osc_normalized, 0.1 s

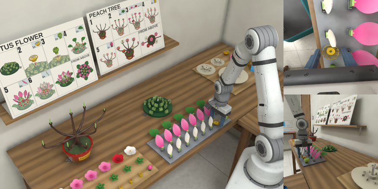R 354 -250 29, 0 0 -100, 95 -32 0, 54. Camera 59 990 1188, 40 -67 -63, -86 -52 1

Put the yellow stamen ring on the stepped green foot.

[0.000, 0.000, 0.000, 0.000, 0.000, 0.000, 0.01]
